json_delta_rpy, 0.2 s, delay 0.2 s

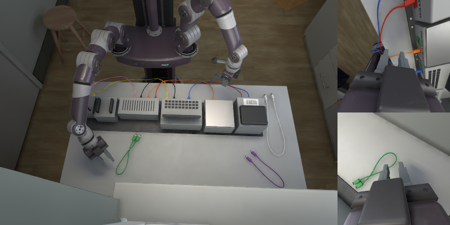R 700 -169 85, 44 44 -78, 69 -73 -2, 28. L 273 394 116, 0 -2 -100, 86 -51 1, 30. Base. Camera 914 141 1139, -41 -3 -91, -4 100 -2

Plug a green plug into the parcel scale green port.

{"right": {"position": {"x": 0.6, "y": -0.3, "z": -0.8}}, "left": {"position": {"x": -0.3, "y": 0.0, "z": 0.0}}}
